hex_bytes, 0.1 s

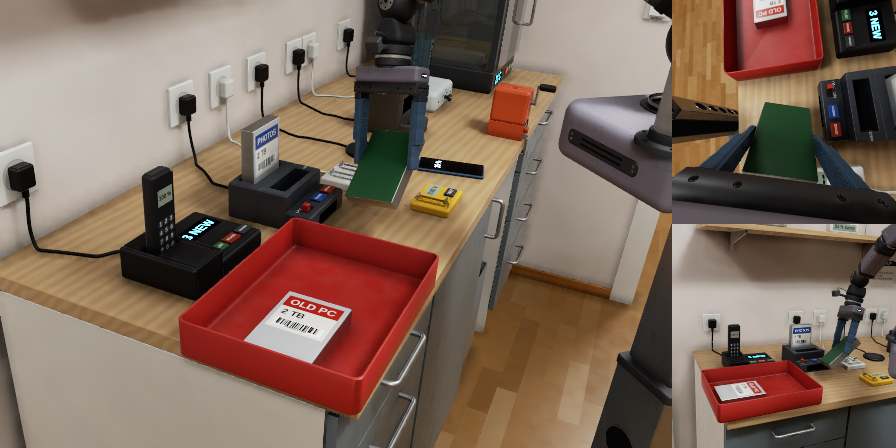R 119 464 1155, 0 95 -31, -79 19 58, 102. Camera 589, 3 46 89, 100 -6 0

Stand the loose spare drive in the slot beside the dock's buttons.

8078097DF80172185C50B
